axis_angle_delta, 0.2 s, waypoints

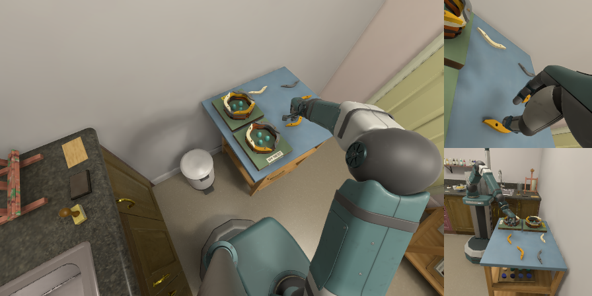R 503 516 98, 16 1 -99, 53 84 9, 14, tips 15 26 125, 15 68 126, 7 43 74. Base. Head 62 63. Camera -31 229 740, 21 40 -89, 88 -47 0

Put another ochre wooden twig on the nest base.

position: 3.6 -1.0 -1.9; rotation: -0.50 -0.54 0.68 16.2; gripper: 1.5; thumb: 0.0 -0.1 0.0; index: 0.0 0.1 0.0; middle: 0.0 0.0 0.0
base: 0.0 0.0 0.0
